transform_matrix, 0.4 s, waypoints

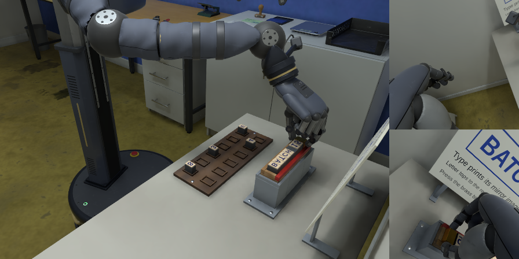R 733 -291 95, 0 0 -100, 95 -30 0, 12, tips 16 27 124, 15 63 125, 7 45 63, -10 43 56, -22 42 51. L 544 4 316, 0 0 -100, -100 0 0, 96, tips 15 12 123, 21 -106 124, 4 -106 125, -13 -107 122, -28 -104 102. Base. Camera 748 -896 481, -34 77 -54, 91 40 0
right matrix: 0.302 0.953 0.001 0.733 0.953 -0.302 -0.001 -0.291 -0.001 0.001 -1.000 0.095; gripper: 0.012; thumb: 0.016 0.027 0.124; index: 0.015 0.063 0.125; middle: 0.007 0.045 0.063; ring: -0.010 0.043 0.056; little: -0.022 0.042 0.051
left matrix: 0.001 -1.000 -0.002 0.544 -1.000 -0.001 0.001 0.004 -0.001 0.002 -1.000 0.316; gripper: 0.096; thumb: 0.015 0.012 0.123; index: 0.021 -0.106 0.124; middle: 0.004 -0.106 0.125; ring: -0.013 -0.107 0.122; little: -0.028 -0.104 0.102
base: 0.000 0.000 0.000

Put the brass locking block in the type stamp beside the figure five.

right matrix: 0.302 0.953 -0.001 0.729 0.953 -0.302 -0.001 -0.289 -0.001 -0.001 -1.000 0.111; gripper: 0.022; thumb: 0.016 0.021 0.124; index: 0.015 0.073 0.125; middle: 0.006 0.043 0.072; ring: -0.010 0.040 0.063; little: -0.021 0.039 0.057
left matrix: 0.001 -1.000 -0.001 0.545 -1.000 -0.001 0.001 0.004 -0.001 0.001 -1.000 0.315
